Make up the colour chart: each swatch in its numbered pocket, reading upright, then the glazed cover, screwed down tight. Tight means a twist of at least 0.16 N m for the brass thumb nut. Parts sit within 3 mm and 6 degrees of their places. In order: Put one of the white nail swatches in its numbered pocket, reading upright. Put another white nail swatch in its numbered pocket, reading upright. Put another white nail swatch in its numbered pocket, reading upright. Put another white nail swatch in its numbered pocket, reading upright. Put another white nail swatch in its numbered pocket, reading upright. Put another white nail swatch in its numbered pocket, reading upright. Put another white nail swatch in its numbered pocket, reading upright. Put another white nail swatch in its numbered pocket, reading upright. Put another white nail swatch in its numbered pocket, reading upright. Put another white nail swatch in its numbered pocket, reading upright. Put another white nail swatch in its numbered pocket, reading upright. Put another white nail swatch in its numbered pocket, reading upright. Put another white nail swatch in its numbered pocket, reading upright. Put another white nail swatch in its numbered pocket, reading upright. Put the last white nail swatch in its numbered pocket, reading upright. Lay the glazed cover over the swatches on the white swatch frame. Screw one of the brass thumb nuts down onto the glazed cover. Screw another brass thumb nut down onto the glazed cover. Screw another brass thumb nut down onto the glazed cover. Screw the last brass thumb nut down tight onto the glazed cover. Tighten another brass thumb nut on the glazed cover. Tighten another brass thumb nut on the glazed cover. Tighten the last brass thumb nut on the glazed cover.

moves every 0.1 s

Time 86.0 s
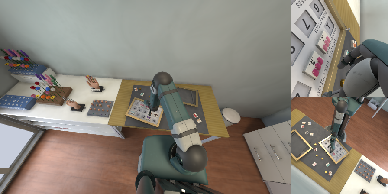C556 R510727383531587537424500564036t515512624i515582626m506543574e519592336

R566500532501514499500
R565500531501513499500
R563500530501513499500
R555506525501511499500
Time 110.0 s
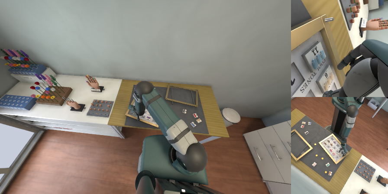C556 R468730372517583553405500531035t515513624i515581626m506543574e497597326

R521480499498506501500
R537482499497510502500
R554489499496515504500
R565495499495519504500
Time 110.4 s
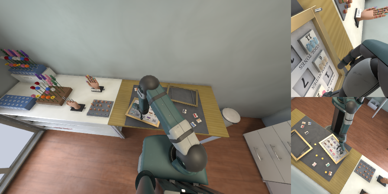C556 R481723372521586547410498543036t515511624i515582626m506543574e504589328

R571499498494521505500
R572500499495522505500
R573500499495523505500
R574500499495524505500
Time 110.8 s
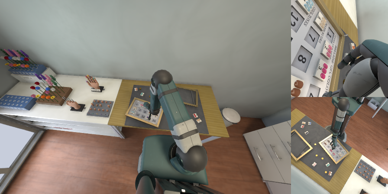C556 R510723371526591533427497568037t515511624i515582626m506543574e520586334

R574499499496525505500
R575499500496525505500
R575499499496526505500
R575500499497526506500
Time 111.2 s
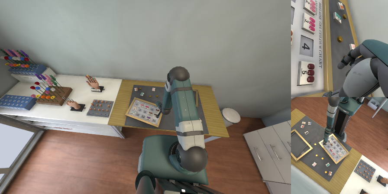C556 R539723370528595517455497589037t515511624i515582626m506543574e540585337

R575500498498526506500
R576500498498526506500
R576500498498526506500
R576500498499526506500
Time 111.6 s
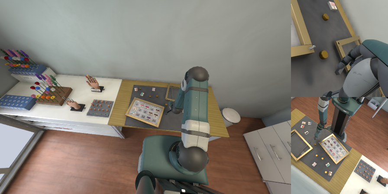C556 R567723369523597504491498600037t515511624i515582626m506543574e561584336

R576502497499525506500
R574505497499524505500
R564515497500520505500
R550524498500515503500
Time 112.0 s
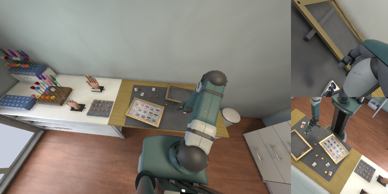C556 R595726369514599497524499597037t515511624i515582626m506543574e579586331

R530525498500509502500
R515518499
R505510499
hold
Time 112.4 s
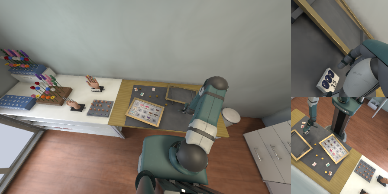C556 R603734368512599496532500595037t515511624i515582626m506543574e585594331

hold
hold
R501505500t500506500i500494500
R501511500i500490500
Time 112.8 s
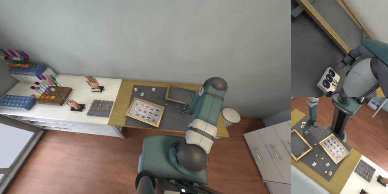C556 R603735368512599496532500595033t515514624i515580626m506543574e585595331

R500510499i500495500
Rt500504500i500495500
Rt500504500
R500499500501502501500
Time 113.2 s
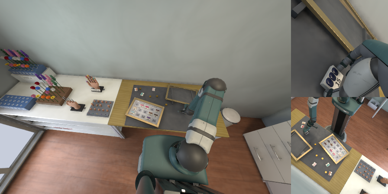C556 R603737368512599496532500595026t515518625i515574626m506543574e586597331

R501500500503510506500t500502500i500497500
R503500500506519512500t501505499i501493499m500500498
R503500498510528517500t501507499i501491498m500500497
R503500497514533519500t501509499i501490498m500500497
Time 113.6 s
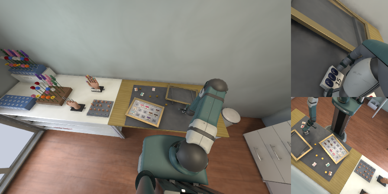C556 R603737368497600503553499585025t515518624i516573626m506543573e587597331

R503501495518535519500m500500497
R503502495521534518500m500500497
R501502494524532517500m500500497
R501503494527529515500
